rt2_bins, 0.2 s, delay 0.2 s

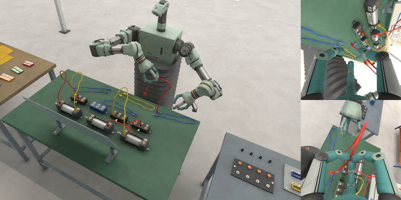R 411 152 386, 6 70 -71, 100 -9 0, 6, tips 0 -12 132, 8 6 132, -9 7 131. L 404 310 230, 20 -58 -79, 95 -8 31, 40, tips 0 29 147, 24 -14 147, -24 -14 146. Base. Camera 1346 515 1234, -65 -27 -71, -44 90 6

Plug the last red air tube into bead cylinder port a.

0 127 128 107 128 128 128 255 128 128 128 128 128 128 128 128 128 127 121 108 128 128 128 182 128 128 128 128 128 128 128 128 128 128 128 128
